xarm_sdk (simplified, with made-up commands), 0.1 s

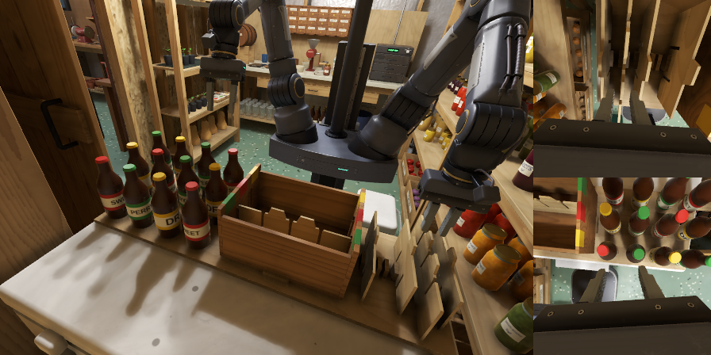R 382 -289 289, 29 5 -95, 17 -98 0, 49. L 477 270 147, 0 1 -100, 0 -100 -1, 23. Base. Camera 979 64 500, -80 -28 -53, -36 93 5
right.set_servo_cartesian([381.6, -288.8, 288.8, 180.0, -17.3, 10.1])
right.set_gripper_position(381)
left.set_servo_cartesian([476.9, 270.1, 147.5, -179.4, 0.2, -0.3])
left.set_gripper_position(181)
base.move(0.0, 0.0, 0.0)

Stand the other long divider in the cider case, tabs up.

right.set_servo_cartesian([381.4, -288.8, 288.9, 180.0, -17.2, 10.1])
left.set_servo_cartesian([480.7, 270.2, 120.7, -179.1, -0.1, -0.3])
base.move(0.0, 0.1, 0.0)
